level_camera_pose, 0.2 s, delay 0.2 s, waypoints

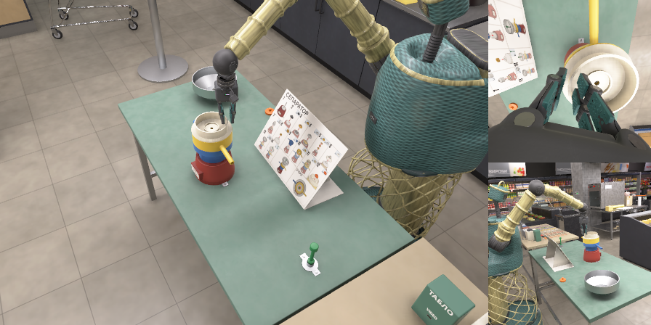R -62 906 1149, 0 100 -1, -99 0 -13, 22. Base. Camera 1192, 0 71 70, 100 0 0
R485727537500600499401500487022 B500500500

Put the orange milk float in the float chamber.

R488721545499600500401499487022
